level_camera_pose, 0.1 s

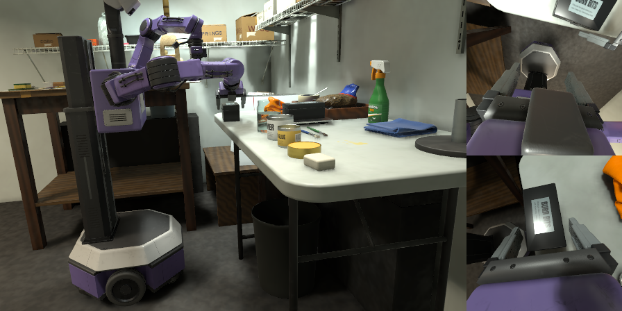R -18 144 1471, -6 71 70, 100 0 9, 94. L -160 16 1552, 0 100 0, 18 0 -98, 94. Camera 952, -1 24 97, 100 4 0
R496536618494571570600500509094 L460504638500600500518500402094

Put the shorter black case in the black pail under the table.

R495544621494570571600500509094
